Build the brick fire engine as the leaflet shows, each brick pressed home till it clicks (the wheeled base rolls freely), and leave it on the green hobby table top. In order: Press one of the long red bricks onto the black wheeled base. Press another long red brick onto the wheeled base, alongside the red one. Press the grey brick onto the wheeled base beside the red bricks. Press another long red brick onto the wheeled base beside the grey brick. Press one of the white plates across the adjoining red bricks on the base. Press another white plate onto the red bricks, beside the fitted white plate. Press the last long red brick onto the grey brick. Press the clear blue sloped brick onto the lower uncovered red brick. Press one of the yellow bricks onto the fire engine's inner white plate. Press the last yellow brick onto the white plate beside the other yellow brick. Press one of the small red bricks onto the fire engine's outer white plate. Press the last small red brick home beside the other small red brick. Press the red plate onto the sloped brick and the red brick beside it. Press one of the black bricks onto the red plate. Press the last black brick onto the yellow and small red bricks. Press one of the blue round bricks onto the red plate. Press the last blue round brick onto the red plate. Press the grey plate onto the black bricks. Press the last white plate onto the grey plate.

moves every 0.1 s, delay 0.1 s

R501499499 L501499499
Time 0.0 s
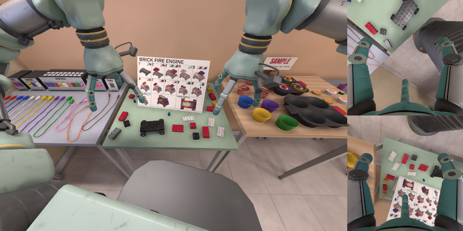C547 R547560328500600499403500525142t500418647i571541647m429541647e604518291 L455558329500600500597500476142t500582647i571459647m429459647e391522312 E514547

B501503505
B504511517
R499499499 B509522534
B513533550
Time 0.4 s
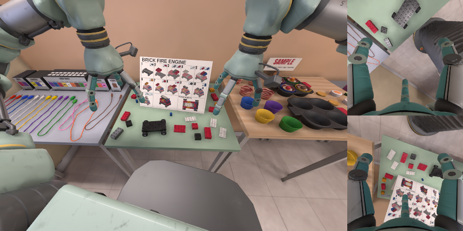C547 R547560328499600500403499525142t500418647i571541647m429541647e602518292 L454557330499600500597501476142t500582647i571459647m429459647e389523314 E514547

L493501502 B515542562
B516549571
B517551575
B517550574
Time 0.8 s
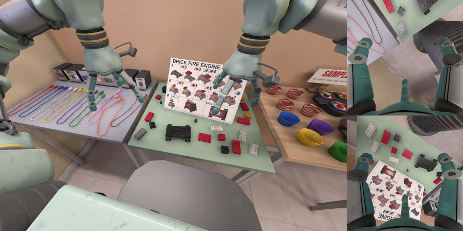C547 R547560328500600499403500525142t500418647i571541647m429541647e604518290 L454558329500600500597500476142t500582647i571459647m429459647e391523311 E514547

B515545567
B513538557
B510528543
B507517527
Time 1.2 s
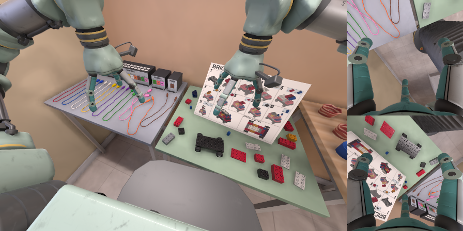C547 R548560327501600499403501525142t500418647i571541647m429541647e606518290 L455558328501600500597499476142t500582647i571459647m429459647e393522312 E514547

hold
hold
hold
hold
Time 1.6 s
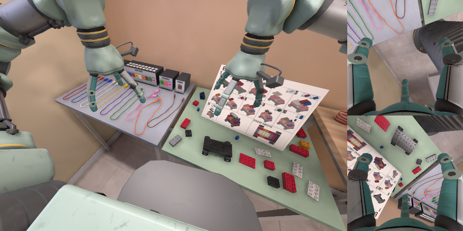C547 R548560327500600500403500525142t500418647i571541647m429541647e604518290 L455557329500600500597500476142t500582647i571459647m429459647e391522313 E514547

hold
hold
hold
hold
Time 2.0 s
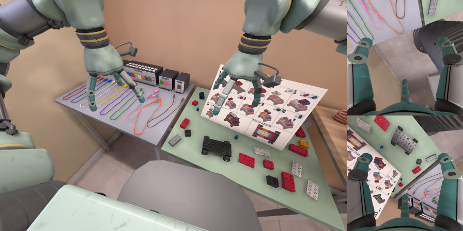C547 R547560328500600499403500525142t500418647i571541647m429541647e604518291 L455558329500600500597500476142t500582647i571459647m429459647e391523312 E514547

hold
E495500
E474499
E442497
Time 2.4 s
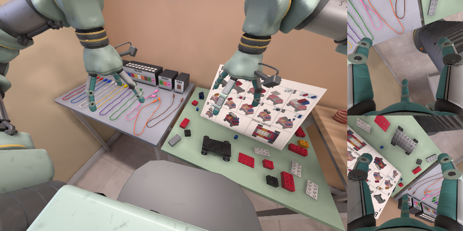C547 R545560329500600499403500523142t500418647i571541647m429541647e603518293 L453558328500600500597500478142t500582647i571459647m429459647e389523310 E513547

R500499499 E410495
E392494
E396494
E421495
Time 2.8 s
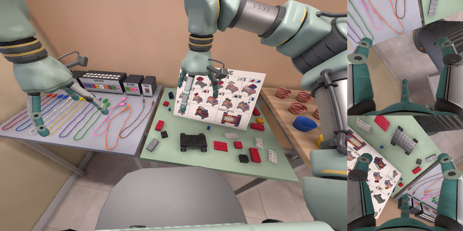C546 R506561338500600499401500485142t500418647i571541647m429541647e573518326 L420558303500600500599500515142t500582647i571459647m429459647e368523263 E491546

hold
hold
hold
hold
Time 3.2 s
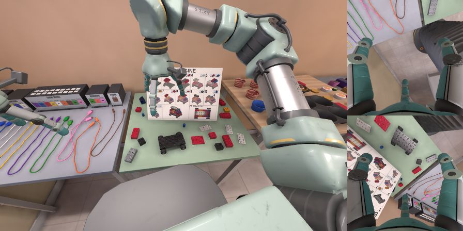C545 R489561337500600500405500469142t500418647i571541647m429541647e557519336 L410558289500600500595500531142t500582647i571459647m429459647e364523241 E482545

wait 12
R506499499500498500500t500508500i493496500m507496500 L498499496500499500500
R513500498500496500500t500512500i490494500m510494500 L494499492500498500500
R525502498500493500500t500511500i491495500m509495500 L486499485500496500500
R536507497500490500500t500508499i491495499m509495499 L479498477500495500500
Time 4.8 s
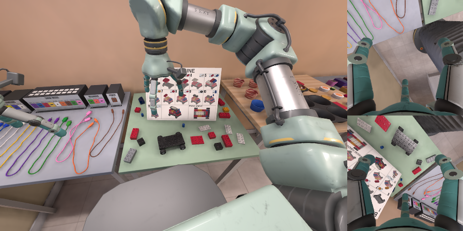C545 R490561337501600499406500467128t500428647i562536647m438536647e560519336 L408558288500600500595500532142t500582647i571459647m429459647e364524238 E482545

R548515497500486500500t500506500i491495500m509495500 L472498467500492500500
R556525496500483500500t500505500i491495500m509495500 L468498460500491500500
R560535496500482500500t500506500i490494500m510494500 L471499460500491500500
R561543496500482500500t500507500i490494500m510494500 L476499464500492501500
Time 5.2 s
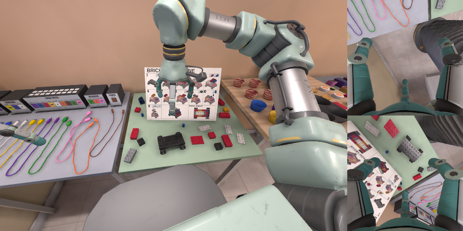C545 R506567336500600500412500452107t500436647i552530647m448530647e577524335 L398558277501600500591499541142t500582647i571459647m429459647e360528223 E482545

R561548497500482500500t500508500i496498500m504498500 L484499473500494501500
R561552497500482500500t500508500i496498500m504498500 L490498482
R561552497500481500500t500508500i497498500m503498500 L496498490
R561553496500481500500t500498500i496498500m504498500
